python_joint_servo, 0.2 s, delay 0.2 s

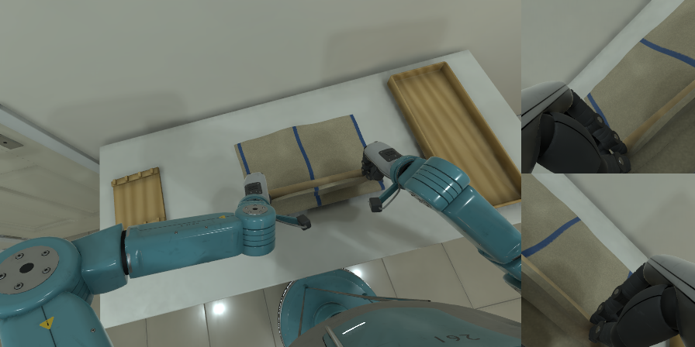R joints 15 16 -35 121 -2 -91 37, 422 -121 922, 0 0 -100, 100 1 0, 0, tips 15 37 125, 21 48 125, 5 46 124. L joints 85 40 -116 122 26 -72 103, 420 149 922, -1 0 -100, -100 0 1, 0, tips 16 -31 124, 21 -44 123, 5 -40 121. Torso joints 389. Base. Camera 240 126 1542, 37 2 -93, -22 -97 -10
right.servo_j([0.269, 0.278, -0.604, 2.105, -0.039, -1.583, 0.644])
right.gripper.move(0.000)
right.move_thumb(0.015, 0.037, 0.125)
right.move_index(0.021, 0.048, 0.125)
right.move_middle(0.005, 0.046, 0.124)
left.servo_j([1.475, 0.700, -2.031, 2.138, 0.452, -1.256, 1.803])
left.gripper.move(0.000)
left.move_thumb(0.016, -0.031, 0.124)
left.move_index(0.021, -0.044, 0.123)
left.move_middle(0.005, -0.040, 0.121)
torso.move(0.389)
base.move(0.000, 0.000, 0.000)

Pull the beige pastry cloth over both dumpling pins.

right.servo_j([0.350, 0.246, -0.584, 1.922, -0.006, -1.478, 0.618])
right.move_thumb(0.019, 0.072, 0.107)
right.move_index(0.018, 0.025, 0.113)
right.move_middle(0.005, 0.038, 0.120)
left.servo_j([1.462, 0.656, -2.013, 1.955, 0.488, -1.133, 1.733])
left.move_thumb(0.019, -0.063, 0.110)
left.move_index(0.018, -0.026, 0.113)
left.move_middle(0.005, -0.036, 0.119)
